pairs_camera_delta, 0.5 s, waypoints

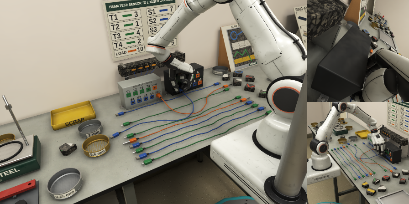R 147 -76 1120, 7 85 52, 93 -25 28, 14, tips 20 47 177, 33 82 177, 9 84 178, -14 60 80, -31 60 72. Base. Camera 539, -9 -87 -49

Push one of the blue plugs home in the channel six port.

position x=+4 y=+7 z=-5 rotation rx=-0.1 ry=+0.7 rz=+0.7 grip=+1 thumb thumb_x=+1 thumb_y=+0 thumb_z=-1 index index_x=+0 index_y=+2 index_z=+0 middle middle_x=+0 middle_y=+1 middle_z=+0 ring ring_x=+0 ring_y=+0 ring_z=+2 little little_x=+0 little_y=-1 little_z=+2 | base forward=+0 left=+0 turn_left=+0.0
